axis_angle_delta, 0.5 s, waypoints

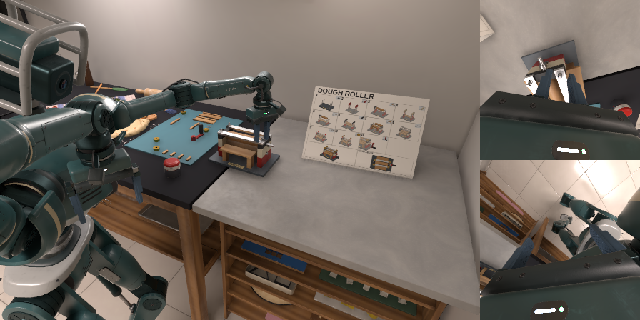R 199 -120 1133, 0 -1 -100, -84 -54 1, 110. L 571 374 1041, 1 0 -100, -86 -51 0, 30. Base. Camera 469 -648 1573, 2 85 -52, 100 -2 0

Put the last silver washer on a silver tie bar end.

right position: 0.0 0.0 0.0
left position: -4.6 4.9 4.3; rotation: -0.45 -0.85 -0.27 0.1
base: 0.0 0.0 0.0
